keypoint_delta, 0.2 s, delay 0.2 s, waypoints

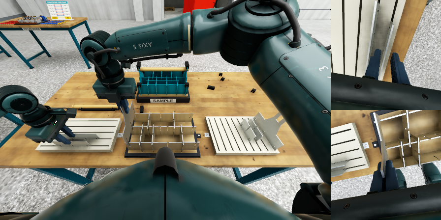R -148 309 280, 0 100 0, 100 0 0, 3. L -381 409 218, 0 100 0, 0 0 -100, 20. Base. Head 0 48. Camera 507, 0 74 67, 100 0 0

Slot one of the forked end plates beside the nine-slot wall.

R501522500503500500494501500 L501499500498501500498501500 B500500500
